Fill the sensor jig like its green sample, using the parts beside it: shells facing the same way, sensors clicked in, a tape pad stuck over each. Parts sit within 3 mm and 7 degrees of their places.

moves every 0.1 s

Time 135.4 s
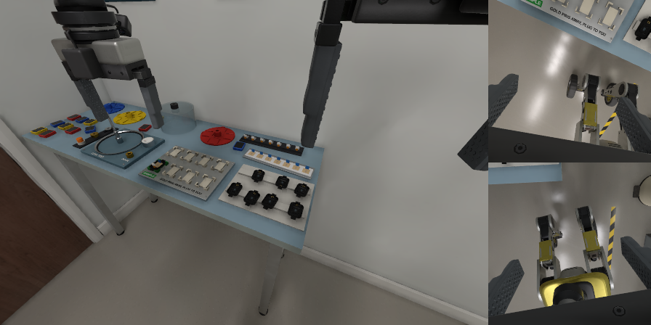C539 R531523278500600500597500475110e596482250 L449542328500600500597500476110e398491276 E514539

hold
B502500495
B507500483
B513500466
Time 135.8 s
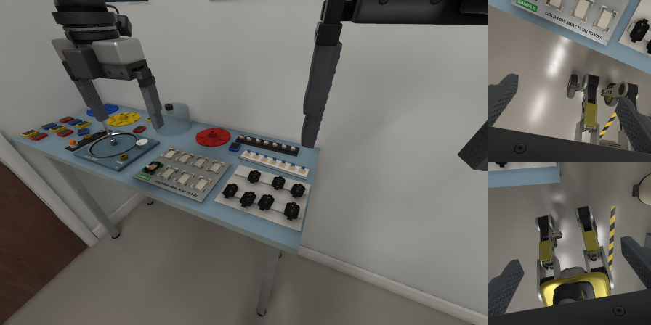C539 R531523278500600500597500475110e595482251 L449542328500600500597500476110e398491275 E514539

B518499451
L502500501 B522499441
R501500500 B525498435
R501500500 B525498434
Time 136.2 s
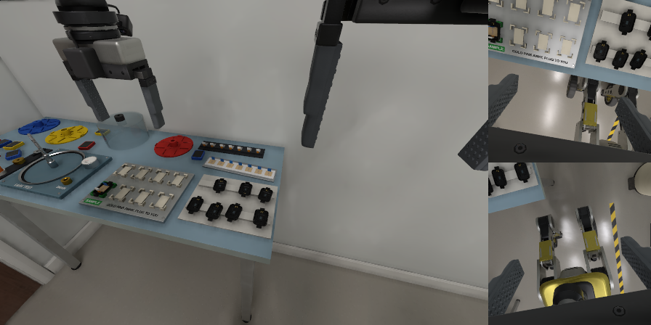C539 R531523278500600500597500475110e595482251 L450542328500600500597500476110e397490272 E514539

B524499437
B520499445
B516499457
B510500473
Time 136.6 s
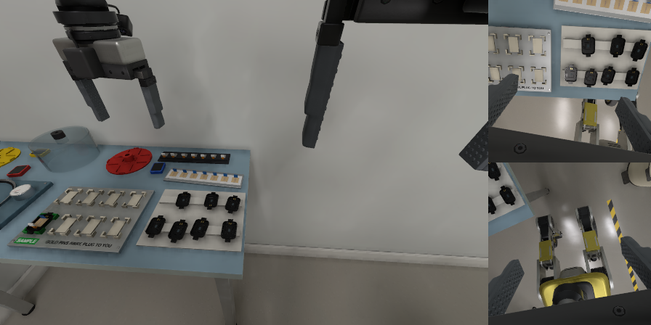C539 R531523278500600500597500475110e595482250 L449542328500600500597500476110e398490275 E514539

L499500499 B504500489
R498500500 L497500499
hold
R500500500 L500500500
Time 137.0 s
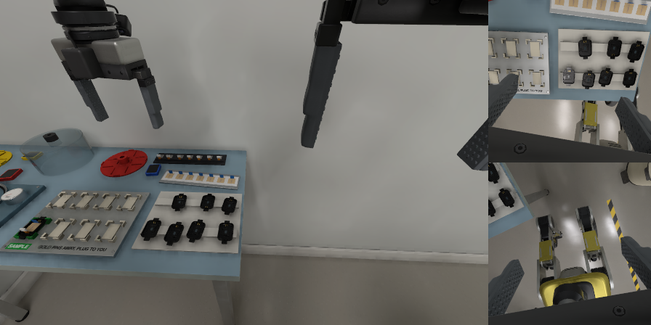C539 R531524278500600500597500475110e596482250 L449542328500600500597500476110e398491276 E514539

hold
hold
E502501
E515504
E534510
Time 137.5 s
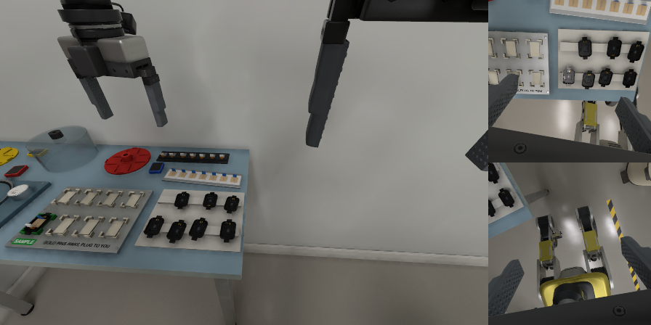C539 R531523278500600500596500474110e596482249 L451541328500600500597500474110e399491278 E515539

E547513
E540512
hold
hold
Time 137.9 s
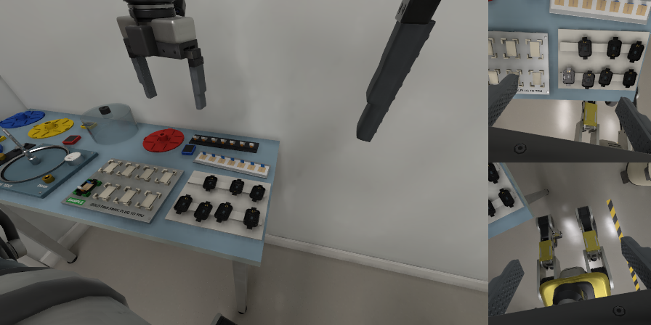C542 R540522272500600500590500457110e599481233 L469540336500600500591500458110e410489295 E525542

hold
hold
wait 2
R515500490
R527500481
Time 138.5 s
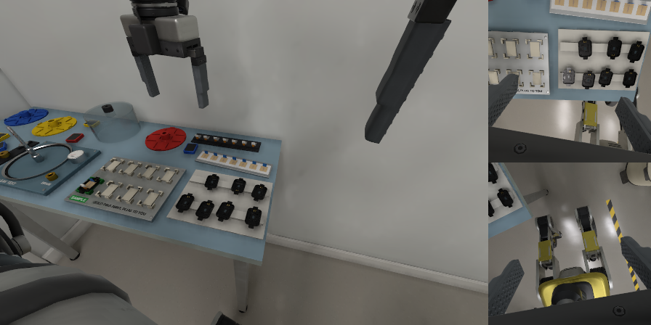C542 R543522270500600500590500457110e601481230 L470540336500600500590500457110e411489296 E525542

R521500485
hold
hold
hold
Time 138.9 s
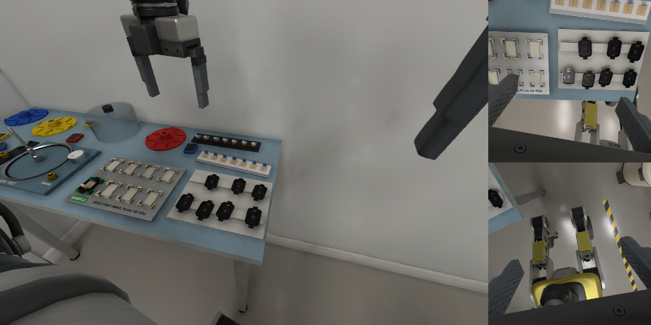C542 R548522267500600500590500457110e605484226 L470540336500600500590500457110e410489296 E525542

hold
L499500500
L496499501500499500500
L492499502501497500500
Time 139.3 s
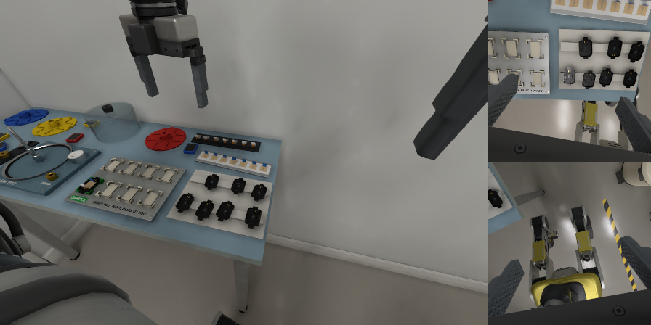C542 R548522267500600500590500457110e605484226 L469540337500600500591500458110e410490296 E525542

L488498502501495499500
L484498502501495499500e489503492
L481498503501494498500e488503489
L478499503501492498500e486507489
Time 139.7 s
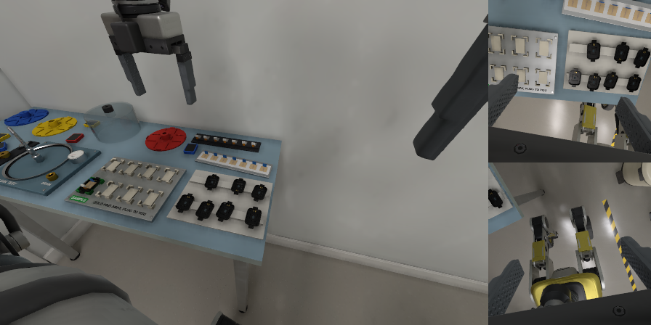C542 R548522267500600500590500457110e605484226 L463539338502600502594499465110e405491292 E525542

L476500502500491498500e484510489
R500500500 L474502501500491497500e482512488
L473504500500491497500e481515487
L474506499499491496500e482517488
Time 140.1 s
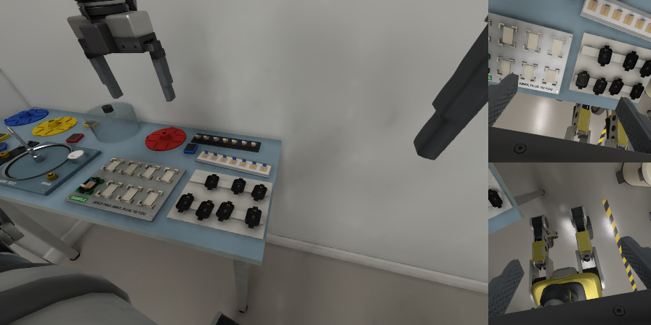C542 R548522267500600500590500457110e605484226 L453540338506600503597495477110e397497287 E525542

L476508498498491495500e482521489
L478511498498492495500e483524491
L482514497497493495500e485526493
L487516497496494494500e487528496
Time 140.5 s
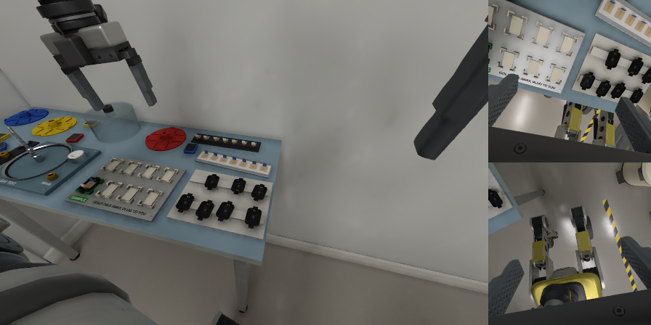C542 R548522267500600500590500457110e605484226 L442545337514599500599486491110e389508283 E525542

L492518496496495494500e490530499
L497520497496496495500e493531502
L504520497496498495500e496531505
L510519498496501495500e500531511
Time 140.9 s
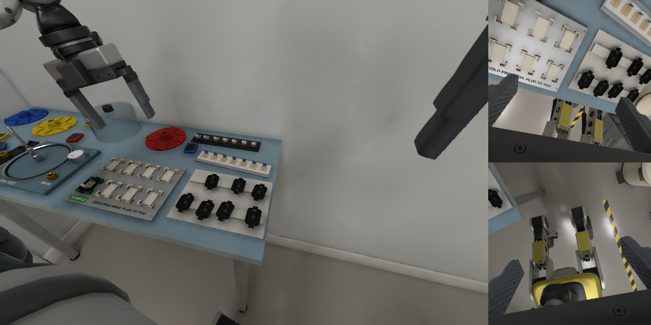C542 R548522267500600500590500457110e605484226 L440553336524597495597476498110e386521284 E525542

L515518498496503496500e504529515
L519516499496504497500e507528517
Re501499500 L524514499497505497500e511524519
L527510500498506499500e513519522
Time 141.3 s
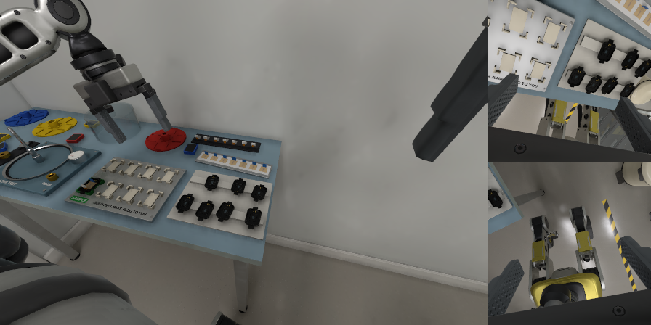C542 R548523267500600500590500457110e605484226 L449561335528595488595471494110e389534291 E525542

L528506500499508500500e516514524
L529504500500509501500e518509524
L529502500502508503500e520506524
L528499499502508504500e519502522
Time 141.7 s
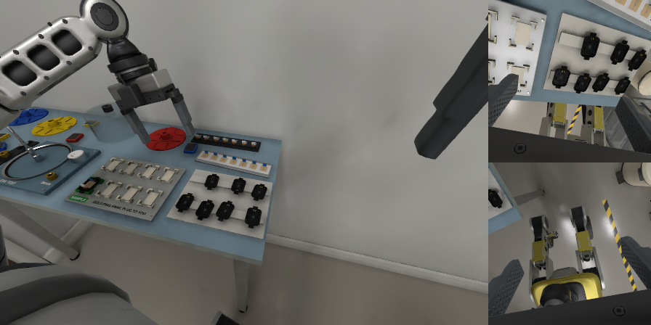C542 R548522267500600500590500457110e605484226 L461562335524596485595473482110e397539302 E525542

L526497499503508504500e520497521
L524495499504508505500e521496520
L522494499505508506500e520492518
L520494499505507506500e517489515
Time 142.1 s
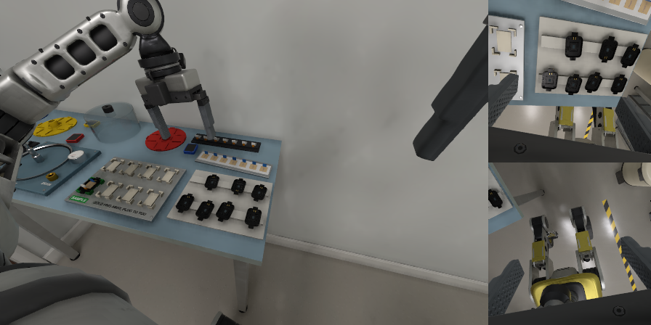C542 R548523267500600500590500457110e605484226 L472561335515598488593482469110e406537310 E525542

L516494499505506506500e516489513
L513493500505505505500e515490511
Re500500500 L512493500505504505500e513489509
L510494500504503505500e511490507
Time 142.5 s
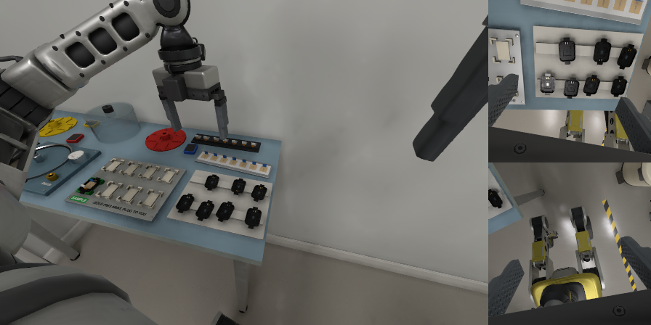C542 R548522267500600500590500457110e605484226 L479558335505600495592493461110e413532316 E525542

L507495500503503504500e509490505
L505496500503502503500
L504497500502502502500
L502498500501501501500
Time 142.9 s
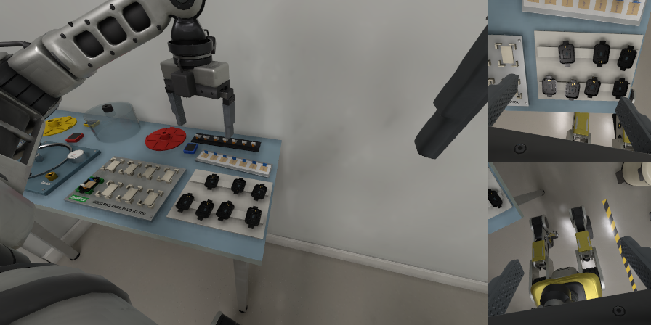C542 R548522267500600500590500457110e605484226 L481556335500600499590500457110e417528318 E525542

L501499500
hold
hold
L505504499500499500460e500496500
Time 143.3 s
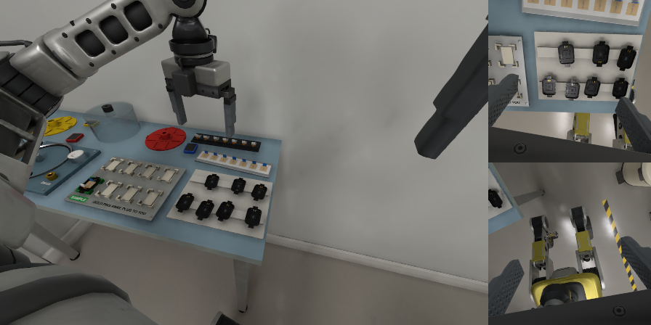C542 R548522267500600500590500457110e605484226 L482556335500600500591500458110e417528318 E525542

L509508499501497500460e502496501
L512513498501496500460e504497502
L514519498500495500461
L515525498500495500500
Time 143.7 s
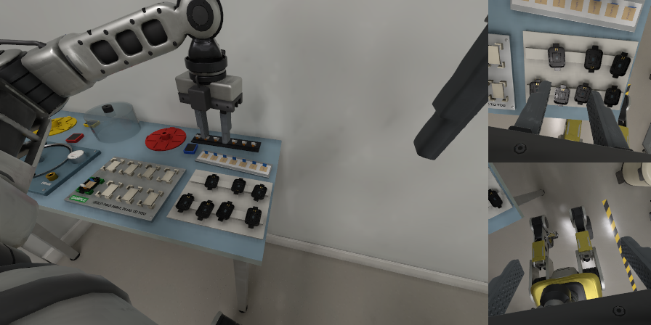C542 R548522267500600500590500457110e605484226 L487561334500600501593500463042e419527319 E525542

L515530497500495500500
L514534497500495500500
L514537498500496499500
L514541498500496499500
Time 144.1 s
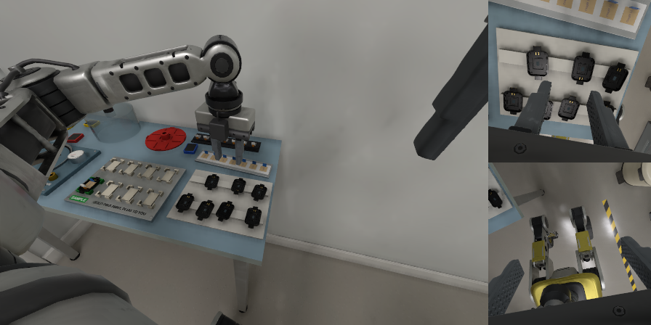C542 R548522267500600500590500457110e605484226 L493576333500600500595500469042e423533321 E525542

L514543497500495500500
L512539498500496500500
L509530499500497500500
L505516499
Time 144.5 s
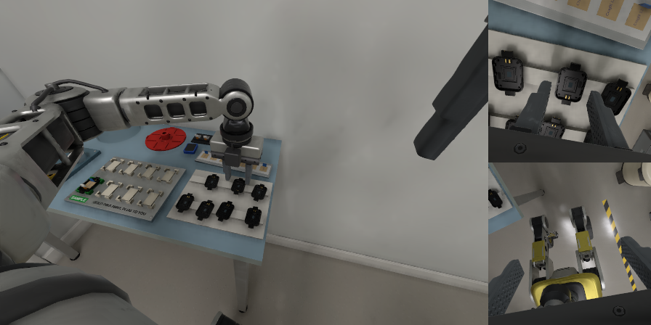C542 R548522267500600500590500457110e605484226 L498594332500600500597500475042e427540322 E525542

L501505499
hold
hold
L500508500e499498500
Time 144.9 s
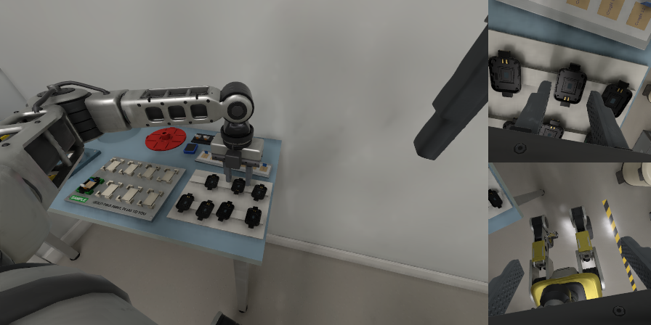C542 R548522267500600500590500457110e605484226 L499595332500600500597500475042e427541322 E525542

L500515500e498503499
L500512501e498505499
L500505500
hold
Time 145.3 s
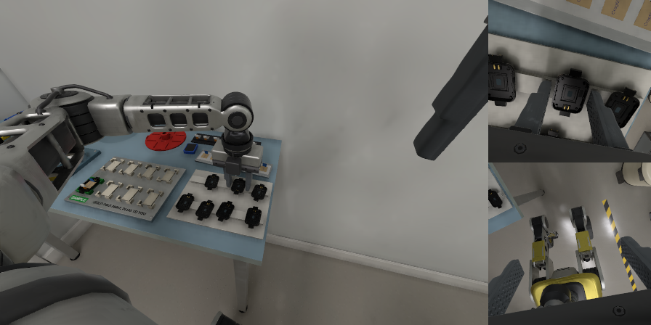C542 R548522267500600500590500457110e605484226 L498599332500600500597500475042e427542322 E525542

L500499500500500499488
hold
hold
hold
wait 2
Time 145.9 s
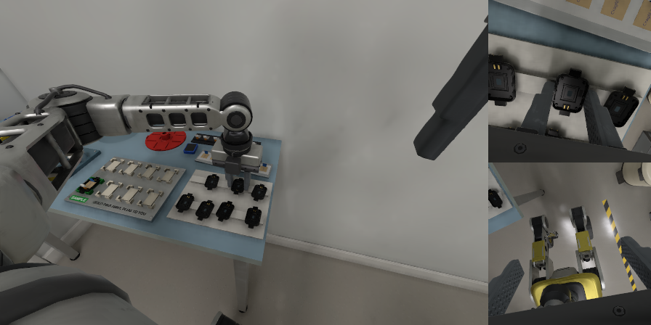C542 R548522267500600500590500457110e605484226 L498599332501600500597499475034e427542321 E525542

Le500505499
Le502515498
Le502521497
Le503523496
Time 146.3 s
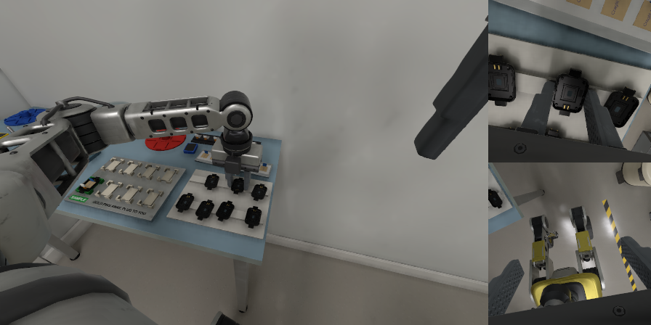C542 R548522267500600500590500457110e605484226 L498599332501600500597499476034e427547321 E525542

Le504526494
Le506525494
Le507526493
Le508525493
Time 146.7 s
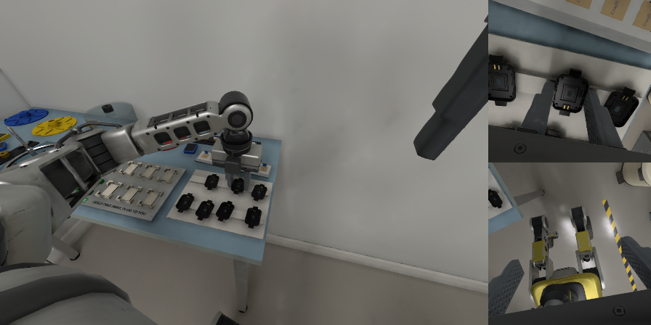C542 R548522267500600500590500457110e605484226 L498599332501600500597499475034e429559318 E525542

Le509524492
Le511524491
L500499500e511521492
L500492500e507506499
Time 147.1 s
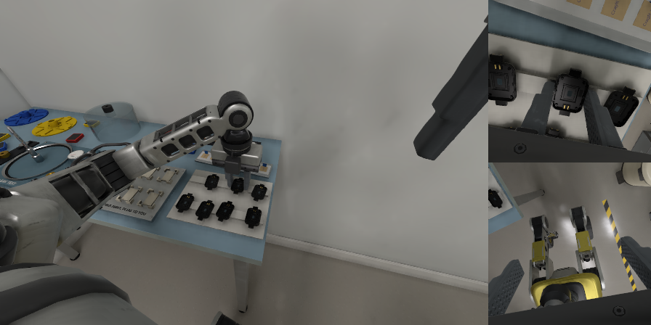C542 R548522267500600500590500457110e605484226 L498598332501600500597499475034e433569314 E525542

L498484501500497500500e499488506
L483484504500484501500e480473507
L467489507500470500500e463470500
L456494509500459499500e455476490
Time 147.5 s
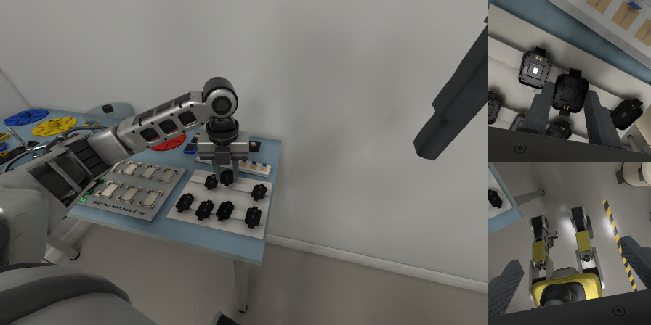C542 R548522267500600500590500457110e605484226 L491593333500600501600500499034e425560315 E525542

L451498510500453500500
L449500511499451500500
L448500512499451500500
L448500512500451501500
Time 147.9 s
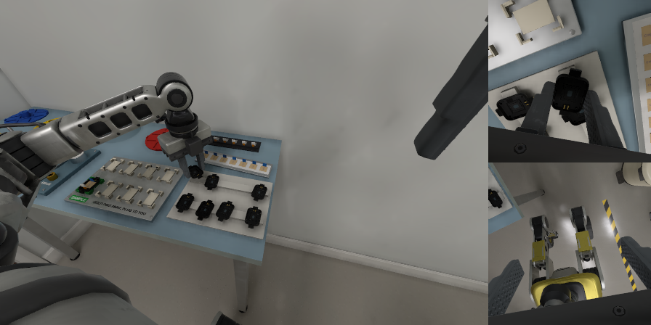C542 R548522267500600500590500457110e605484226 L466592339500600500568500573034e406553306 E525542

L448500511500451501500
L448500511500452500500
L449500511500452500500
L449500512500451501500
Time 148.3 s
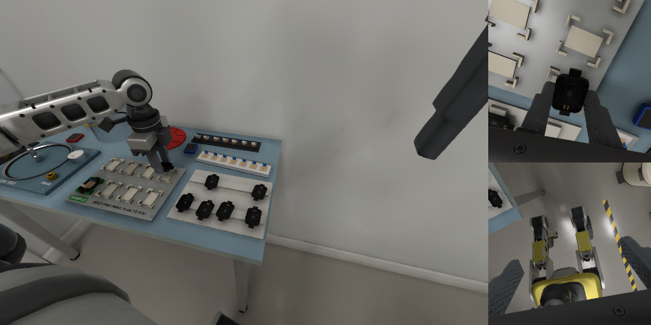C542 R548522267500600500590500457110e605484226 L443592344500600500500500600034e392542295 E525542

L449500512500451501500
L448500511500451500500
L451500510500454500500
L469500507500470500500
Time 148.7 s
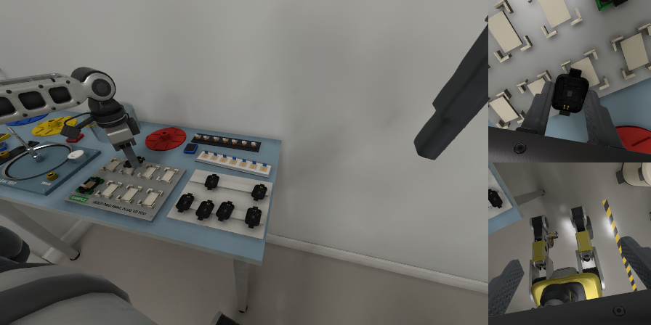C542 R548522267500600500590500457110e605484226 L421592349500600500435500576034e387530287 E525542

L487500503501488501500
L495500501500495501500
L496500500500496500500
L496501501500497500500
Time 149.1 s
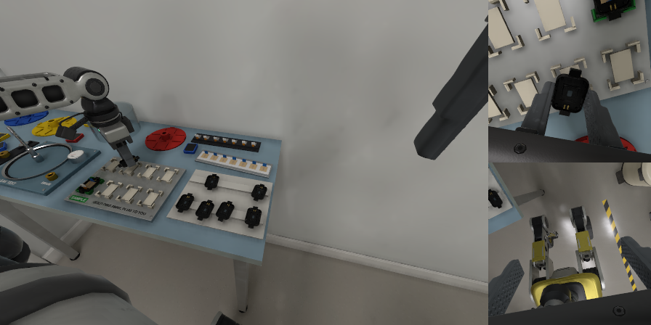C542 R548522267500600500590500457110e605484226 L419592349500600500429500570034e386528286 E525542

L496500501500496500500
L496500501500496500500
L496500501500496500500
L496500501500496500500
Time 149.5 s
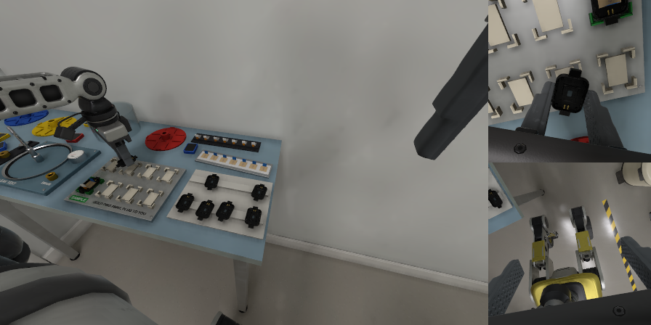C542 R548522267500600500590500457110e605484226 L417592350500600500425500566034e386528286 E525542

L495500501500496500500
L495500501500496500500
L495500501500496500500
L495500501500496500500
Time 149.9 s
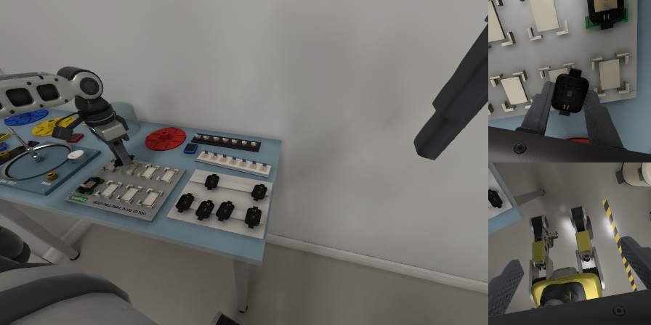C542 R548522267500600500590500457110e605484226 L415592351500600500420500561034e386527285 E525542

L496500501500496500500
L496500501500495500500
L491501498500494500500e499491496
L488501496500494500500e501476496
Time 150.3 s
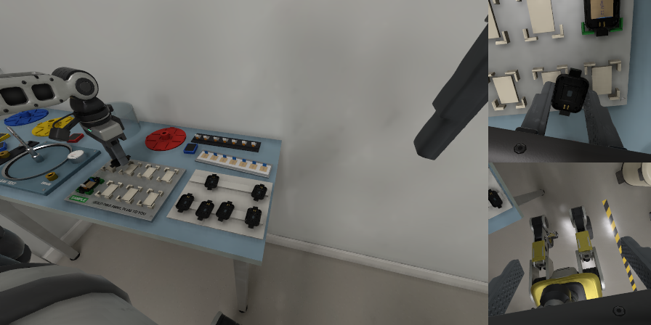C542 R548522267500600500590500457110e605484226 L411592350500600500416500554034e386526284 E525542

L491499499500495500500e507466503
L500499504500497500500e513465510
L503500505500498500500e512475510
L500501502500497500500e509482506
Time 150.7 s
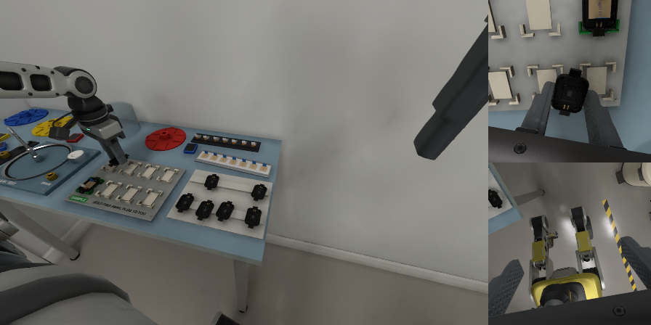C542 R548522267500600500590500457110e605484226 L411592351500600500413500550034e390512287 E525542

L496500501500496500500e507485503
L492501501500493500500e510483505
L483507503500484500500e520473513
L476511505500478500500e526473518
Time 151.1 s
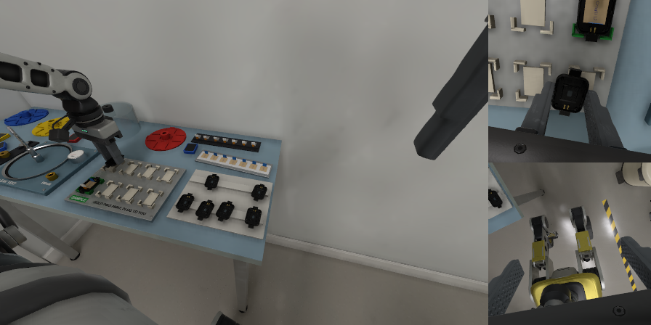C542 R548522267500600500590500457110e605484226 L405594353500600500406500533034e396503290 E525542

L483506504500485500500e517486513
L495502501500495500500
hold
hold
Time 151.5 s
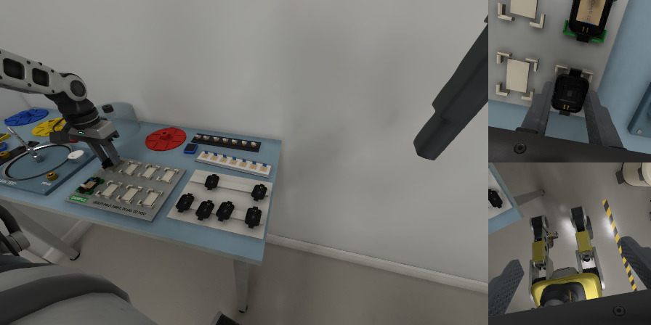C542 R548522267500600500590500457110e605484226 L403595353500600500403500524034e400500294 E525542

L500500500
hold
L500503500
L500507500
L500508500
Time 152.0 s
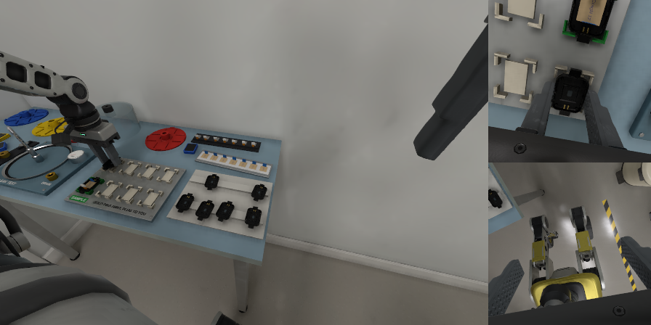C542 R548522267500600500590500457110e605484226 L403597353500600500403500525034e400501294 E525542

L500506500500500500510
L500503500500500500508
hold
hold
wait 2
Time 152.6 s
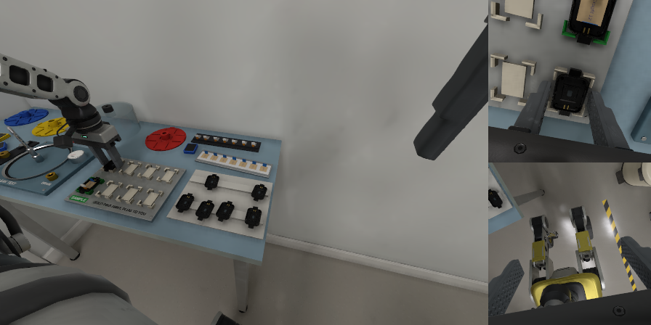C542 R548522267500600500590500457110e605484226 L403598353500600500403500524042e400502295 E525542

L500492500
L502484499500503500500
L513484493500518500500
L524490486500534500500
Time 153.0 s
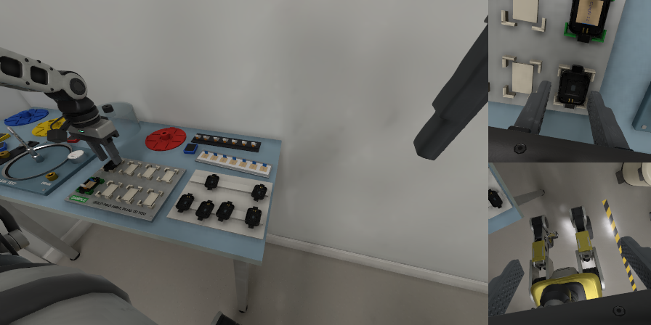C542 R548522267500600500590500457110e605484226 L404594353500600500405500530042e400499292 E525542

L532495482500546500500e499491490
L537499480500553500500e499494492
L539500479500555500500e497498494
L539500479500555499500e496500495
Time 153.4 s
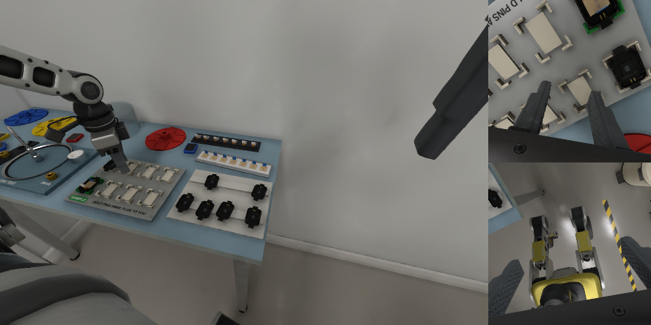C542 R548522267500600500590500457110e605484226 L420592343499600500458499591042e399496288 E525542

L538500479500556499500e497502498
L538500479500556500500
L539500479499555500500
L539500479499555500500
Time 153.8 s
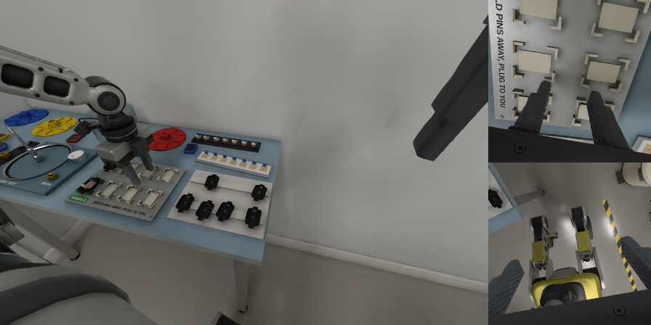C542 R548522267500600500590500457110e605484226 L438592334499600500541500591042e398498289 E525542

L538500479500555500500e503506510
L538500479500555499500e508503513
L538500479499555499500e512501516
L537501480499554500500
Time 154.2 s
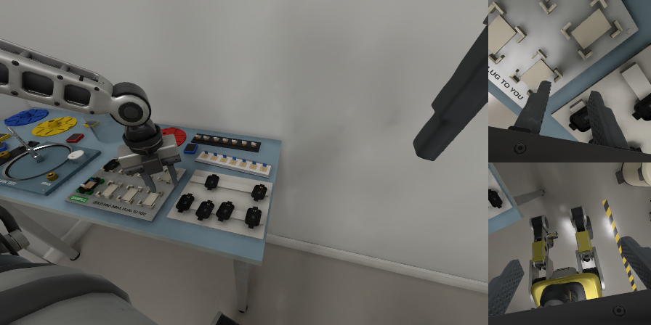C542 R548522267500600500590500457110e605484226 L455592324500600500596500529042e401499295 E525542

L532504482500546500500
L525507486500535499500
L513505493500519499500
L504502498
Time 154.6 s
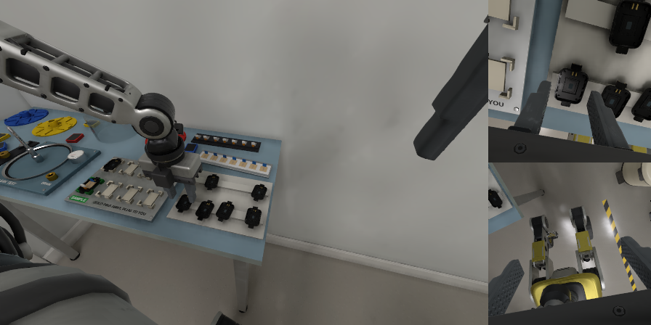C542 R548522267500600500590500457110e605484226 L465594318500600500597500476042e408498301 E525542

hold
hold
L500508500499500500500
L500515500
